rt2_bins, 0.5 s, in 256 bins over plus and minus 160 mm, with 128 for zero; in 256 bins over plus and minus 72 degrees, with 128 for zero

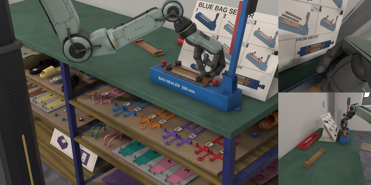R 510 -368 90, 1 0 -100, 56 -83 0, 11, tips 11 40 147, 33 68 149, 9 72 150, -14 51 68. Base. Camera -674 -1318 795, 59 66 -46, 73 -68 -5

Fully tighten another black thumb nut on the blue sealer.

0 128 128 128 128 128 122 255 127 122 131 128 130 129 128 131 130 128 128 128 128 128 128
